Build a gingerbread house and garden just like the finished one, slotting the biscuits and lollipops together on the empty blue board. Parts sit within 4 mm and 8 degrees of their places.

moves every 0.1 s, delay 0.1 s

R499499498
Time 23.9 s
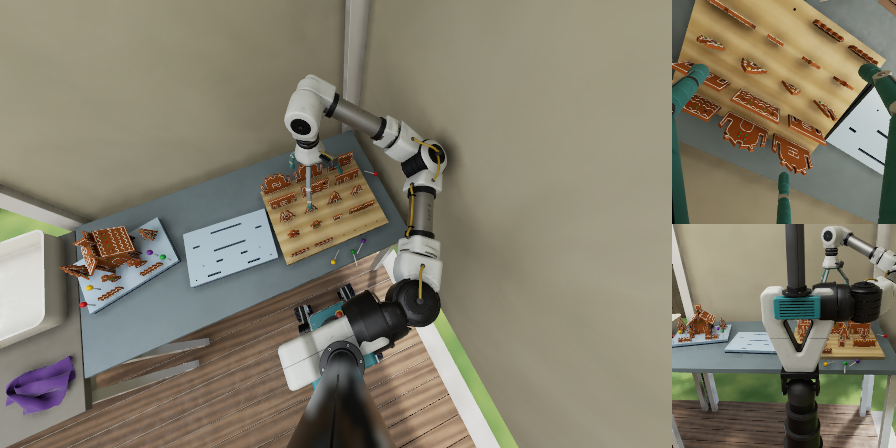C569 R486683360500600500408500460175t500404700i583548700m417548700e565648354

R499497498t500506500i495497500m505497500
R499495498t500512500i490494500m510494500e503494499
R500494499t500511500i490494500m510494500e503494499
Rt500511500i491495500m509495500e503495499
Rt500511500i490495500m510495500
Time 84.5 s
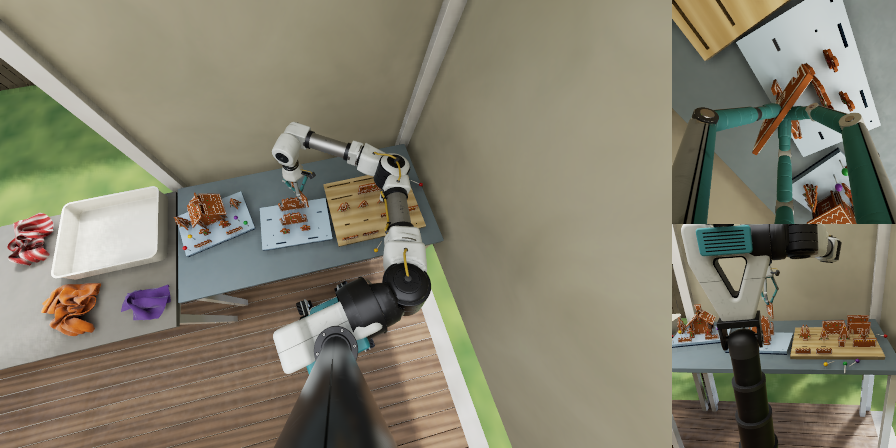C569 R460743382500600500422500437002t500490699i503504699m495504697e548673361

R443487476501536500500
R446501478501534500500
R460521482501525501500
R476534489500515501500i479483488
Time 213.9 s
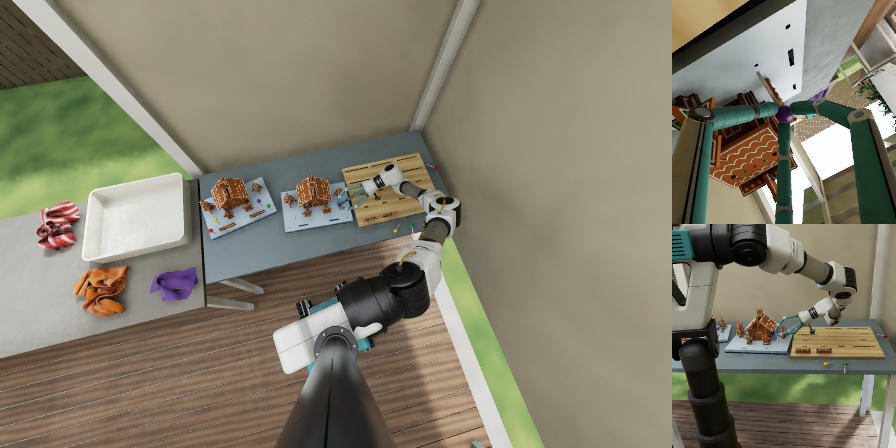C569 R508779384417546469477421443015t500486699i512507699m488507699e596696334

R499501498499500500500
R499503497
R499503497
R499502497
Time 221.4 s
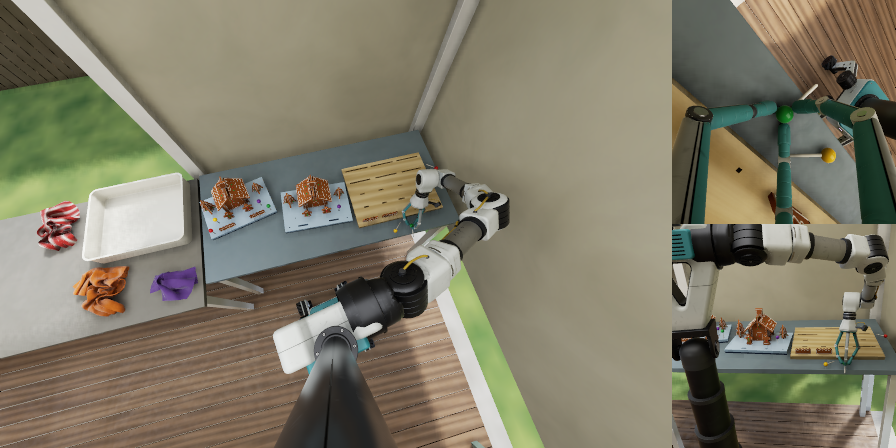C569 R600798364501593463418479447019t500485699i514508700m486509699e617671325

Rt500505500i495497500m504498500
Rt500502499i496497498m503498499
Rt500507497i489494495m510494496
Rt500512495i483490492m516490493
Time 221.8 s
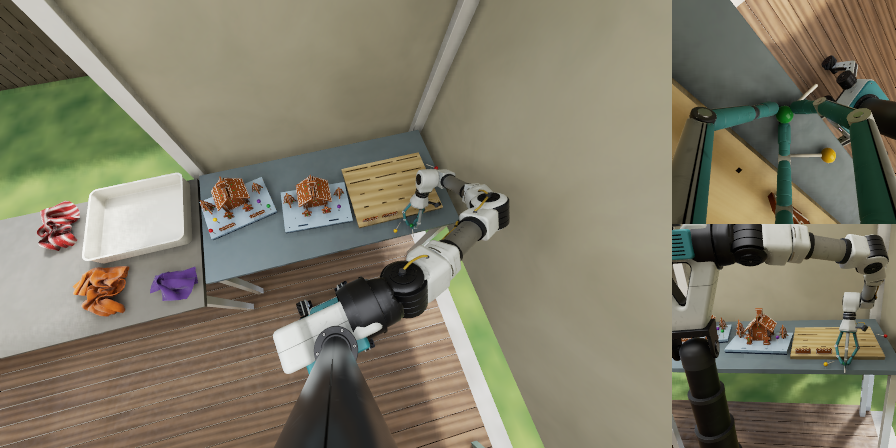C569 R600798364501593463418479447017t500486699i513507700m487508700e617671325

R499498498t500513495i483490492m517490493
R499493498t500511496i485491494m515491494
R499487498t500508498i489493496m511493496
R498478499500499501500
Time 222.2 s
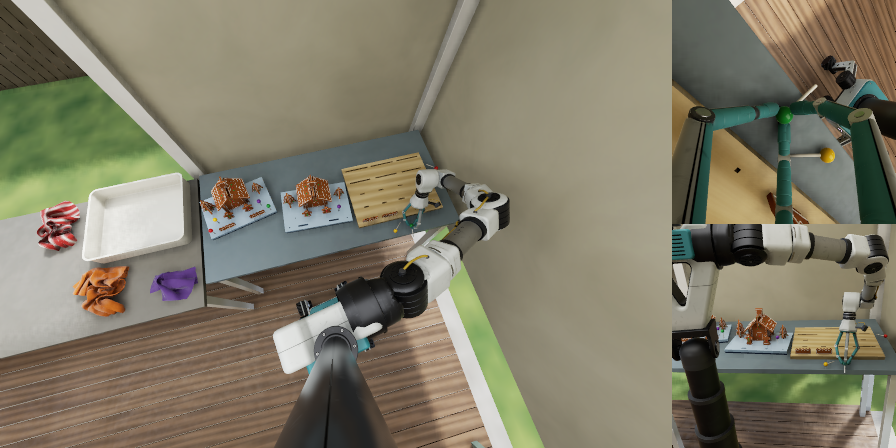C569 R600798363501593463418479447015t500487699i512507699m487508699e617671325

R494472499500496503500
R481469501500489510500m511494496
R468471503500481518500
R455475505500473525500
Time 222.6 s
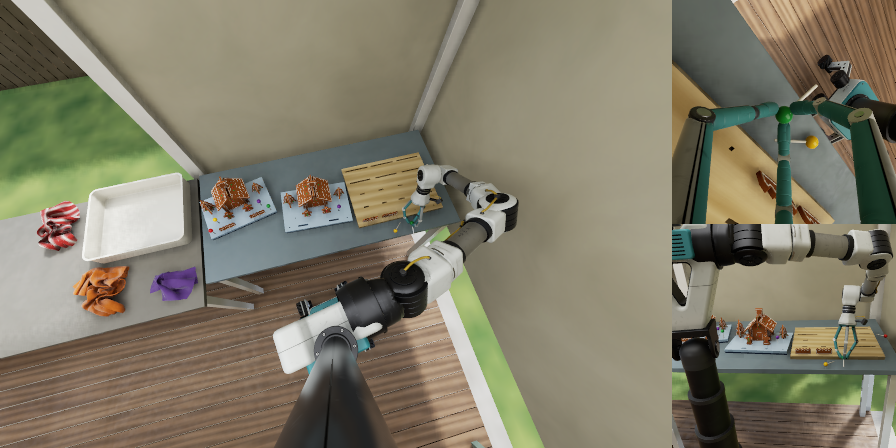C569 R597789364497593463424474441015t500487699i512507699m487507699e620667322

R449480507500469529500
R445483506502467531500e490506512
R445484506504467532500
R445484506506468533500
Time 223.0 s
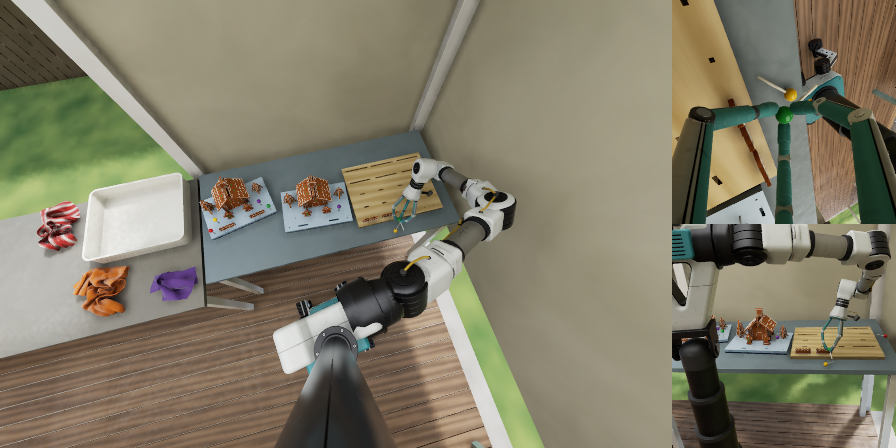C569 R579782366481589459461455419015t500487699i512507699m487508699e618668324

R445485506508468533500
R444485506510469533500
R444485506512470533500
R444485506514471534500
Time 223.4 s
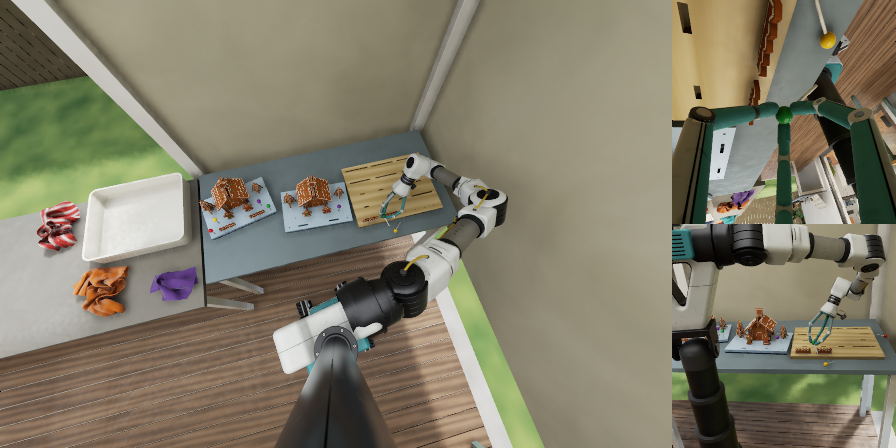C569 R559777369463582457511458410015t500487699i512507699m487508699e615670327

R445485506516472534500
R445486506518473534500
R445486506519475533500
R444488506521476534500
